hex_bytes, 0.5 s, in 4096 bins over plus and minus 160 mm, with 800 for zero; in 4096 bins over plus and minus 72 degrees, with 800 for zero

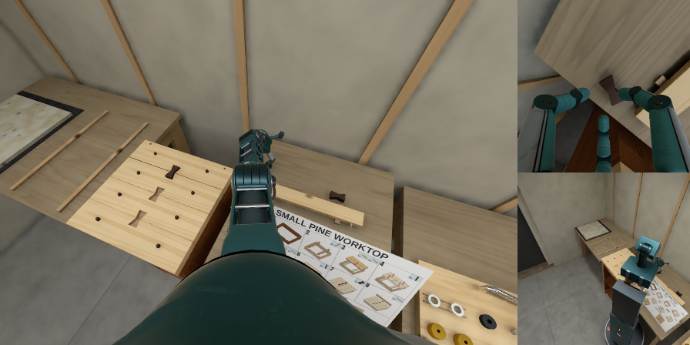R 20 752 614, 14 98 16, -21 18 -96, 50, tips 0 -34 153, 29 17 152, -29 17 153. Base. Camera 833, 0 82 58, 100 0 0

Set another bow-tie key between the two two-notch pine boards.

7D48539BB800800800A81800800800800800800800800800800800800
